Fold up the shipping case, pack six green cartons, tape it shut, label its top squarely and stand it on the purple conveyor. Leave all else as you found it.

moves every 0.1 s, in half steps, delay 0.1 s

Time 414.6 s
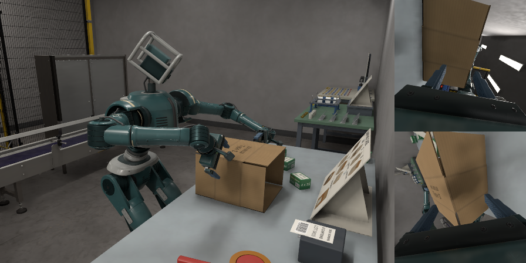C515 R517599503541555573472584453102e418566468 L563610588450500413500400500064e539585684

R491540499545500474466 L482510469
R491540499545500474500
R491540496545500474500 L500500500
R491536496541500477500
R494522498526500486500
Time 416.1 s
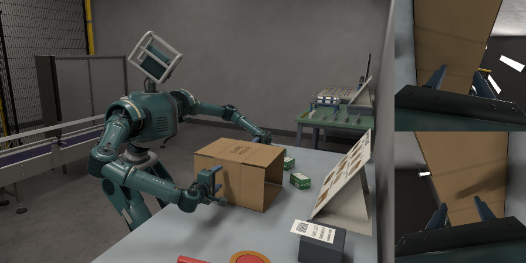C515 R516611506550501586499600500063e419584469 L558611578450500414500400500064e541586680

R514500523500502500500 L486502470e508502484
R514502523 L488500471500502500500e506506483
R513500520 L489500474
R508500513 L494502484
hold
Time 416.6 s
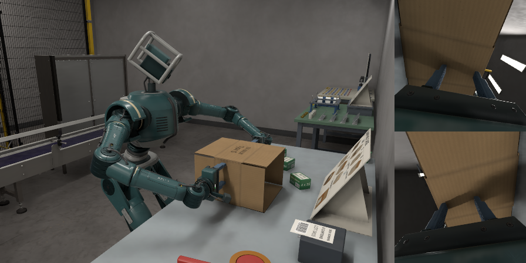C515 R520611512551500586499600500064e422584470 L554611569449500414500400500064e543587675

hold
R506472502507500514500 L502472494510500514500
R511444498516500530500 L508444491518500528500
R517434496522500536500 L512432489521500537500
R522438495523500539500 L516438489524500540500
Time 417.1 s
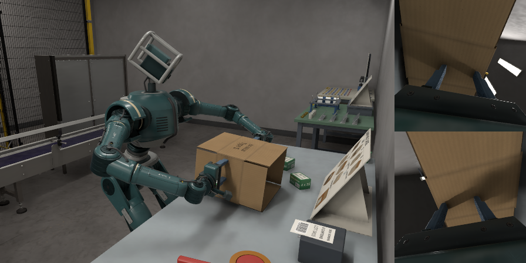C515 R521606512551500586489599506063e422582469 L555606568449500414510401494064e544585675

R525444495523500541500 L519444489523500541500
R525452495523498541500 L520450487523500541500
R525460495523498541500e523470501 L520458487523498541500
R525468495523500541500e528474501 L520468487523498541500
R525476495523500541500e529480502 L519478489523500541500
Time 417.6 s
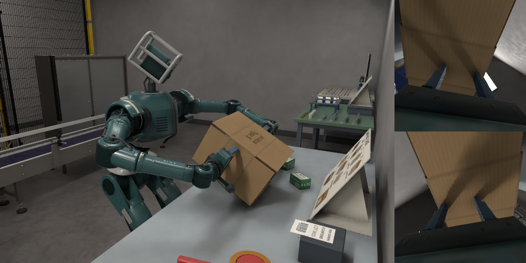C515 R527592509551500586454585527063e426575469 L561592566449500414546415473064e546577673

R525486495525500542500 L519484489525500542500
R525496495525500542500 L519494489523498541500e508482481
R525502495523498541500 L519500489522498543500
R525512495523498541500 L519512489522498543500
R522520495523500541500 L516520489523500541500
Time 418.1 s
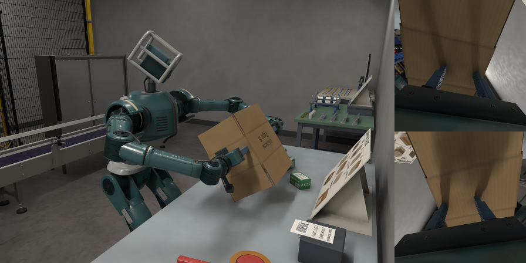C515 R534590506550501587424549543063e435571470 L568590563450500413575451456064e548573666

R521530497523500541500 L516528489523500541500
R519538496523500541500 L514536490523498541500
R516548498523500541500 L510550492523498541500
R510552499521500537500 L507552493521498537500
R506534502514500523500 L503534495513500525500
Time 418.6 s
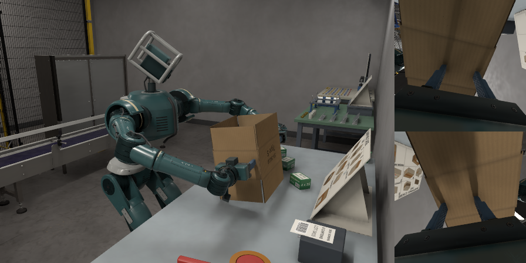C515 R538598505550501587414511549063e441573472 L571598562450500413586488450064e550575661

R503514502
hold
hold
R492500487500500500487 L507500514500498500486
R480500468 L517500533
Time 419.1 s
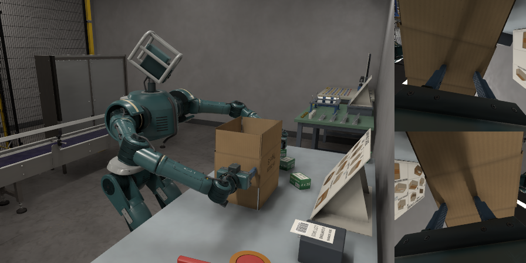C515 R539603504549500587413500549063e443575473 L572603562450500413587500450064e550577660

R476500456 L524500544
R478500460 L523500541
R485500476 L515500524
hold
L500500500
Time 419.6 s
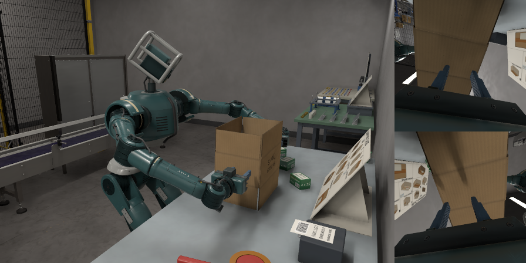C515 R534603496550500587413500550050e440576472 L577603570451500413587500451050e549578662

hold
hold
R500492500e503484499 L500492500e502486497
R500478500e503470499 L500478500e502472497
R500460500e500460500 L500462500e501462498
R500452500e498454499 L499450502e500454500
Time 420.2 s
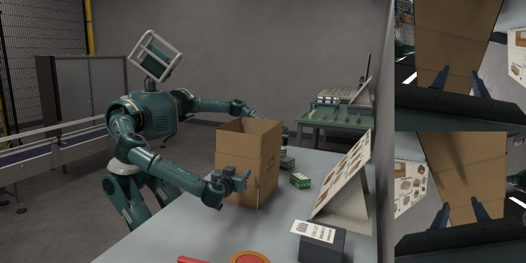C515 R534600496550500587413500550050e441572472 L577601570451500413587500451050e549575662

R500444500e497450498 L499444502e501448503
R500450500e498454499 L500450500e500454500
R500456500e500456500 L500456500e501458498
R500456500e500456500 L500458500e501458498
R500454500e500454500 L498454499e501456498
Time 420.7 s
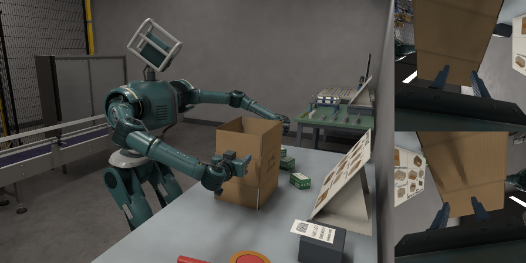C515 R534587496550500587413500550050e440560472 L577587570451500413587500451050e549562663

R500456500e500456500 L498456499e501456498
R500464500e502458501 L500464500e500458496
R500478500e503470502 L502478501e500470496
L500492500
hold
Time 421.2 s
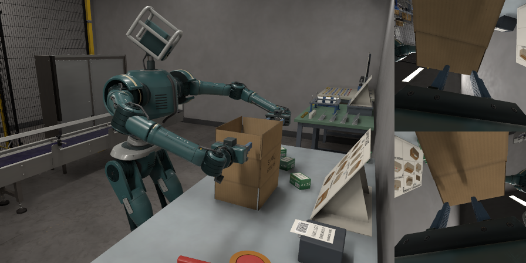C515 R534577496550500587413500550050e441549472 L577577570451500413587500451050e549551662

hold
hold
hold
R496504514488502507500 L488504497512502493500
R490508527478502512500 L476508494522502488500
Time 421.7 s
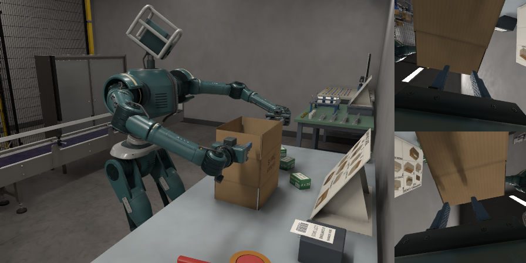C515 R534577496550502587413499550050e439547472 L577577570450501413587500450050e549549663

R484508532474502514500 L469508492527502484500
R483512530473502516500 L469510492527502484500
R486512529473502516500 L471510493527502484500
R489508531473502516500 L470508490526502486500
R504504538477500514500 L470502476523502486500
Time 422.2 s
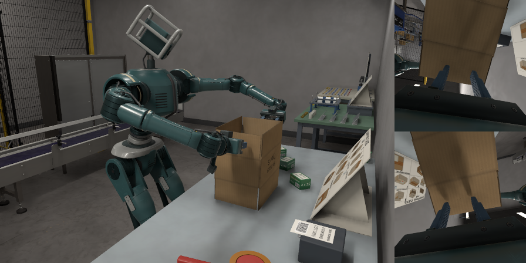C515 R530580505549529582414500552050e432537470 L568580568451529418586500449050e548539667

R519498544481500511500 L471498460519500489500
R527494546482500510500 L474494452518500490500
R528492549481500511500 L474492452519500489500
R527506551476500515500 L471504453526500486500
R526524545468500520500e553452532 L473522457531500482500e498442441
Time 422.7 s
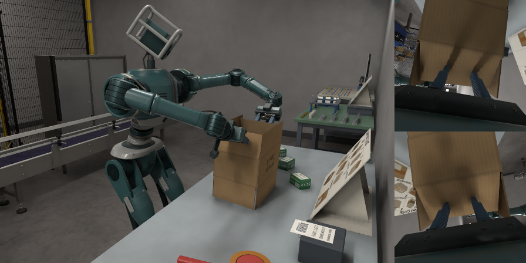C515 R534579514545548575414500552050e438529472 L562579559454548425586500448050e549532662

R521540537464500522500e556462534 L476540463536500478500e496446433
R515552529463500524500e555472536 L484550473539498477500e496462436
R508560517460500524500e554478535 L491560485540498478500e497478438
R504564505460502524500e551484535 L499564494541498477500e496486443
R497562493460502524500e547488535 L506564509541500477500e496492447
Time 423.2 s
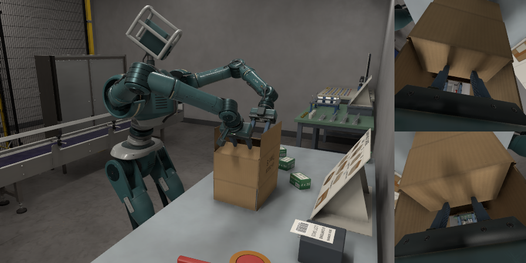C515 R539589522532578554414500551050e452519481 L557589551467578446585501448050e548520646

R490558482459500523500e543494533 L512558518540500476500e495496452
R486550474459500523500e540498531 L517552525540500476500e495498456
R484542470460500524500e536500528 L518542531541500477500e493500455
R480532465460500524500e533504526 L522534536542500475500e494504461
R478524464461500523500e526506522 L524526537539498477500e496508469
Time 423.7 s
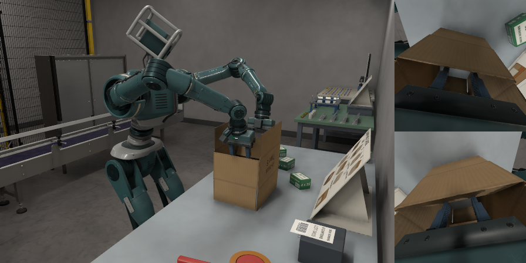C515 R536604517510598517414500551050e465517491 L560603557489598483585501448050e546519631

R487512475477500514500e516504513 L515514524524498485500e498504482
R497504491492500505500e507502504 L507504512509500494500
R499500497497500501500e502500501
hold
L502500501
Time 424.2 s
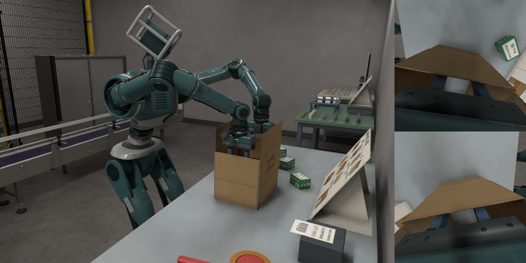C515 R533606513502600503414500552050e467518493 L562606561498600497586500449050e546519628

hold
hold
R505492510514500493460 L494492491487500508460
R512484522527500484460 L487486480475502517460
R516480527531500482460 L484480473469502518460
R516476527533500483460 L484478473469500518462
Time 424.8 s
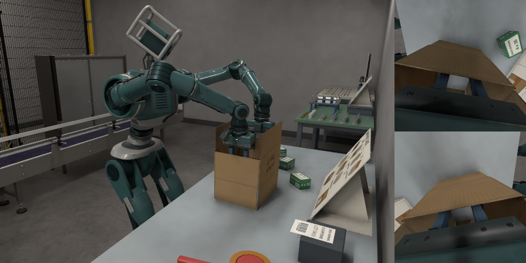C515 R535604515507599512414500552040e464519489 L561604558492599488586501448039e547521632

R514472526534500481500 L485472476468500520500
R512466522532500480500 L488468478466500519500
R510456518532498480500 L490458482466500519500
R508444513531498482500 L492446487469498518500
R504424505523500486500 L496426495480494513500
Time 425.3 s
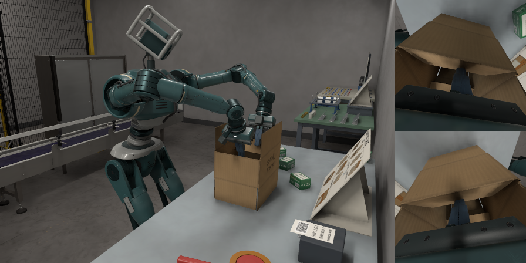C515 R538596521523589539414500552000e455525481 L558596553476589460586500448000e550527643

R498406496512500493500 L503406502488492507500
R494398491505500496500 L507396507493490503500
R493400493 L510400507497488501500
R486410510 L514410493500488500500
R478426531 L521424471500488500500
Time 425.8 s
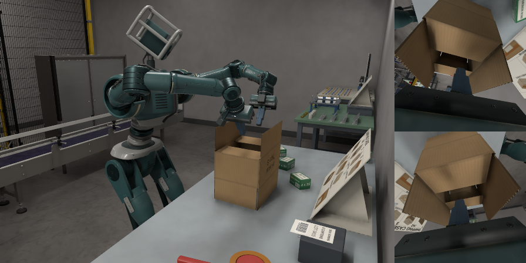C515 R538572520530582549414500552000e448520478 L559572553475582449590500456000e548520652

R469456559 L531454441500490500500
R462486580 L539484418500494500500
R458500590e492468512 L542502406500494500500
R459502593 L542504406500494500500
R462506585 L538506415498494499500
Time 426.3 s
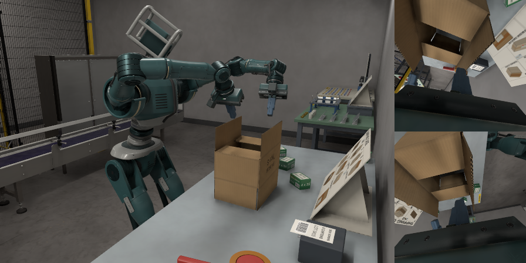C515 R528561540530582549415500552000e444509482 L568561534479582447593501464000e545519626

R466510575 L534510422498494499500
R479532555 L523534443
R495568526 L504570472
R505572508 L500574493
R504536500 L500538500500498500500
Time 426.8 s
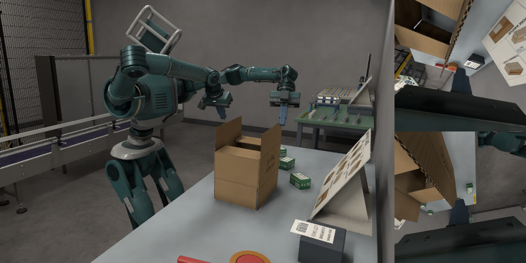C515 R522572554530582549414500552000e448508484 L573572519480582446594501466000e542529611

hold
R498500499
hold
R508500495 L495500504
R518496490 L481496511
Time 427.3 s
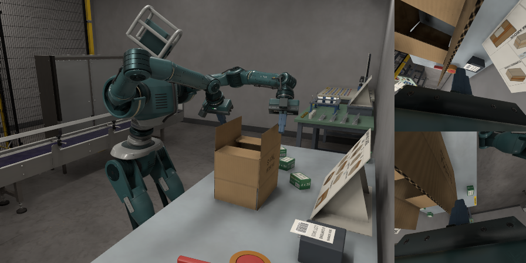C515 R523574554530582549414500552000e448509484 L573574519481582446594501467000e542529611

R526494486 L470496516
R528498482 L469500518
R528502482 L470502516
R529508481 L470506516e505480529
R524508485 L477506514
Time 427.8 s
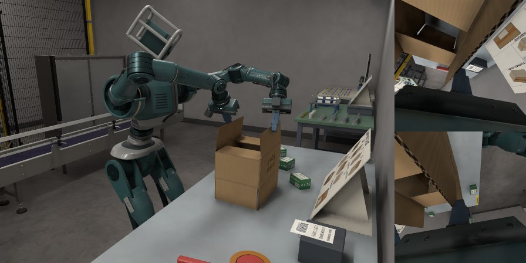C515 R529573551529582549414500551000e451511484 L567574523481582446594500467000e545524621

R513506492 L486506507
L493504503
hold
hold
R516512489 L482512510
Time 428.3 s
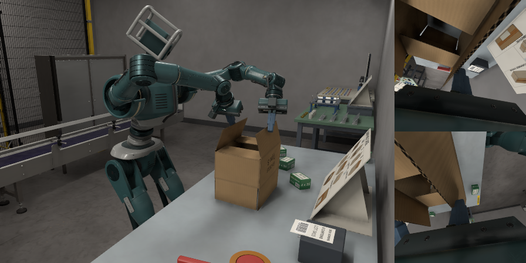C515 R532574549529582549414500551000e452513484 L564574525482582445595500468000e546522624

R531522482 L470522516
R533532478 L466532519
R529538481 L470540516
R524544485 L477548514
R518550488 L484552511
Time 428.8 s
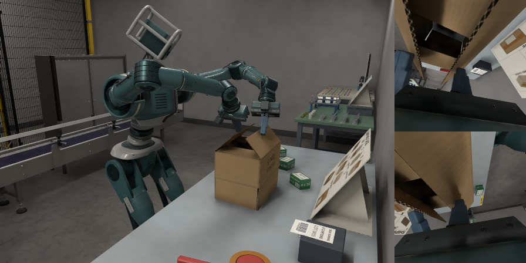C515 R538579545530582549414501552000e456517484 L557579529481582445595500467000e547521629

R510554492 L488554507
R506552494 L495552504
R501536498 L500538500
hold
hold
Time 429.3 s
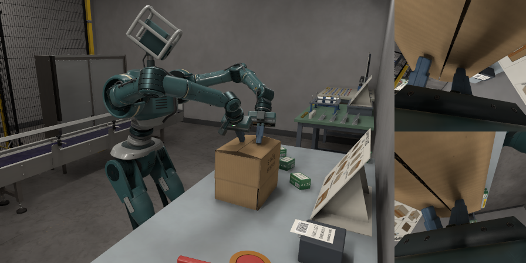C515 R541589543531582549414501552000e459523484 L554588530480582446594501467000e548525631

hold
hold
R482456510 L517458492
R469408515499498502500 L531410485499500497500
R457398511494490494500 L536394481499508490500
R453420496490478486500 L531412482502520482500
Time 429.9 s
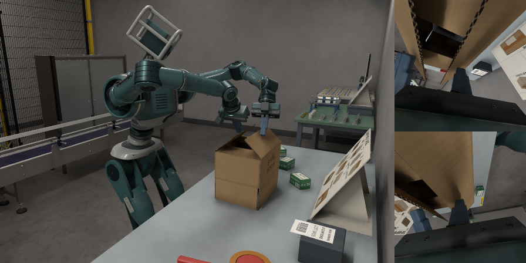C515 R537576545530582549414502551000e456517484 L559576528481582446594499466000e547522629

R457454470482464476500 L524446489502534471500
R466484449475454469500 L513478499503544462500
R469500442474450467500 L505490503504548457500
R470502440474450467540 L505490503504548457500
R470502440471450467540 L505490503506550458500
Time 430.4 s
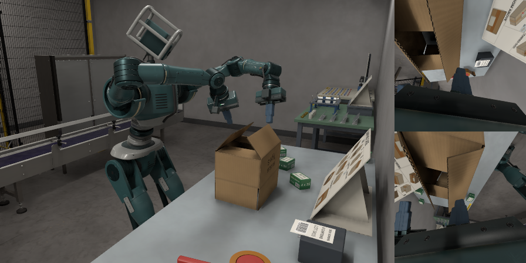C515 R525568533534583544407535507000e439517476 L563565527491588454567471432000e543516623

R470500440471448467540 L506490506507550459500
R470502440470448469540 L504490505509552460500
R470500440470448469540 L504490505511552462500
R469502442469448468540e447520487 L504490505512552463500
R470504443467448469540 L506490506514552464540
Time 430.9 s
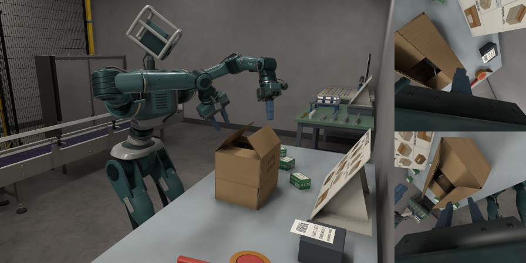C515 R517568516540583538431555453044e424524471 L565563528504592462513462409000e541512621

R471508445467450469540 L506490506516552465540
R473516447468450472540 L505490503516552465540
R474530448467448474540 L505490503517552466540
R477540451464448474539 L506490506517554466539
R479544455462448473500 L506490506519554467500
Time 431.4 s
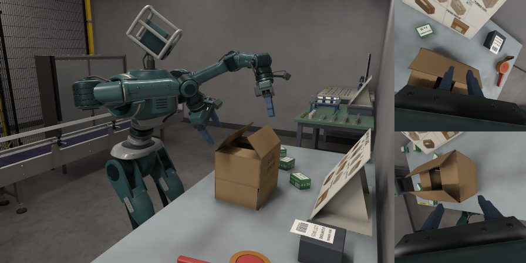C515 R510573503545583533473548416085e413530469 L566560529517594469462478410035e539510619

R478544457463450476500 L507492507521552468500
R477544454463450476500 L506494509522552469500
R477544454463448476500 L506496509524552470500
R478544457463448476500 L506500509529552474500
R479542458465454477500 L505506510532552476500
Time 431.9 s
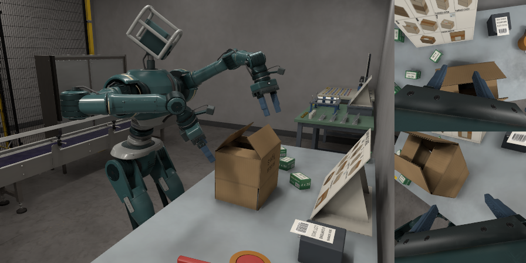C515 R504585491549583527525516405110e403538470 L568558532531592476421511440060e538508619

R489526474478472486500 L506508509534550477500e488492485
R495508492491490496500 L505508508536550478500
L505508508537550479500
L506508506536550481500
L504508505538550482500
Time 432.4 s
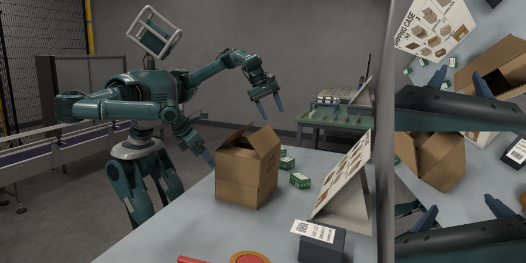C515 R502589487552582524543500410110e398540471 L569561534542590488409541492060e535506615

L504510505540550483500
L504510505540548483500
L504510505540548483500
L503508507542548487500
L504508505544546488500
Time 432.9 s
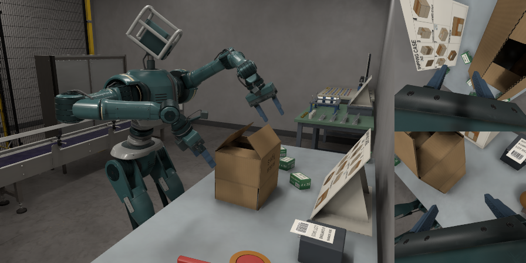C515 R502589487552582524542500409110e398540470 L570563536554584499429546554060e533506610

L504508505544546488500
L504510505545546489500
L504508505547544490500
L502508504549542491500
L504508505549542491500
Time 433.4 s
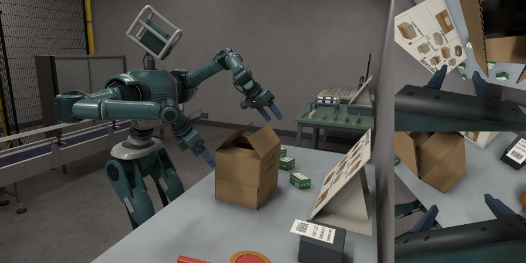C515 R502589487552582524542500409110e398540470 L572566537564577507462523589060e531507606

L504508505546540492500
L502504504529524495500
hold
hold
L500500500500500500500
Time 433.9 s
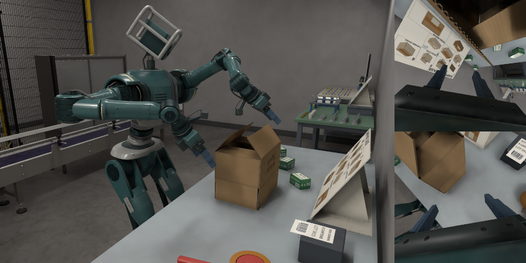C515 R502589487552582524542500409110e398540470 L572567538569571512484499599060e529507603

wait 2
B500498498
B501494494
B503489489
R499502497 B505484485
B506480481
B506477478
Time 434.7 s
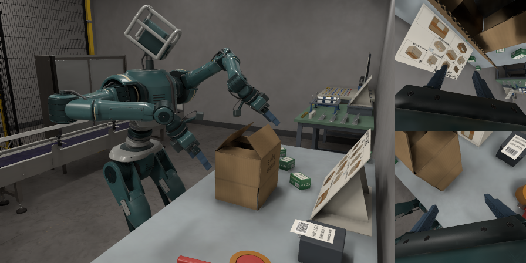C515 R497589481552582522540500408110e393540467 L569567529570571509487499599060e527507596

L498500499 B507474474
B508471471
B508468469
B509465467
B509464465
